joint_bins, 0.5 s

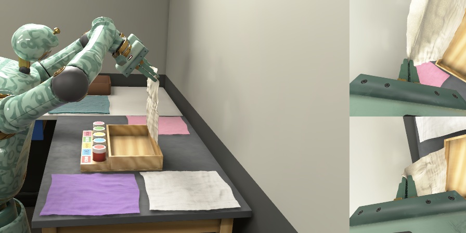R joints 147 40 -85 109 -138 108 -56, 614 -164 309, 79 0 -61, -61 0 -79, 2. L joints 144 17 -81 97 -148 117 128, 615 31 308, 79 0 -61, -61 1 -79, 2. Torso joints 113. Base. Camera 417 -1481 585, 19 94 -29, 98 -18 6

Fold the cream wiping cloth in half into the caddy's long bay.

126 128 127 129 128 128 129 4 125 129 128 129 129 128 129 0 128 128 128 128
